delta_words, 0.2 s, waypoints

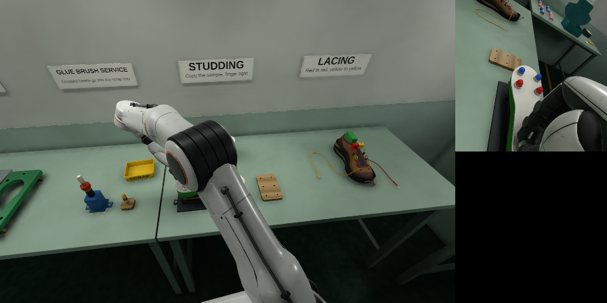R -169 613 551, 0 100 1, 96 0 -28, 3, tips 21 53 176, 34 78 178, 8 78 177, -14 60 80, -31 60 72. Base. Camera 761, 0 67 75, 100 0 0

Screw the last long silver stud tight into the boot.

R right 1 away 1 tipnear 1 cw 48 close 3t503511497i499495498m500497498r500500500l501499501 B501501500
